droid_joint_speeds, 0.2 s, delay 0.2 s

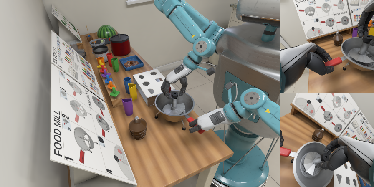R joints 150 26 -116 136 84 -82 128, 438 -124 927, 0 0 -100, 92 -39 0, 37, tips 16 20 124, 24 72 125, 6 72 125. L joints 100 41 -90 142 41 -73 115, 443 27 875, -1 -50 -87, -100 2 0, 19, tips 15 -27 125, 24 -61 125, 6 -61 125. Torso joints 162. Base. Camera 798 333 1404, -31 -71 -63, -89 46 -8

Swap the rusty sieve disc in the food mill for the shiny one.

[-0.08, 0.81, -0.14, -0.09, 0.10, 1.16, -2.51, 0.61, 0.000, 0.000, 0.000, 0.000, 0.000, 0.000, 0.000, 0.000, 0.000, -0.01, 0.01, 0.00, 0.00, -0.01, 0.01, 0.00, 0.96, 0.000, 0.000, 0.000, 0.000, 0.000, 0.000, 0.000, 0.000, 0.000, 0.002, 0.000, 0.000, 0.00]
